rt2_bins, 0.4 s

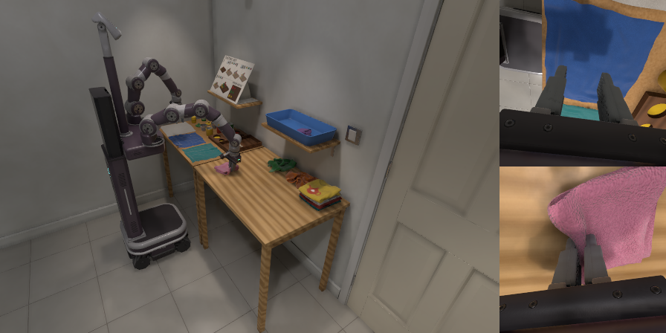R 477 -406 26, -1 20 -98, -26 94 20, 11. L 381 250 153, -1 -4 -100, 100 0 -1, 41. Base. Camera -290 -1768 951, 48 72 -50, 84 -54 2

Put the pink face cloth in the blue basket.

0 124 147 166 114 122 125 237 128 128 128 128 128 128 143 128 128 128
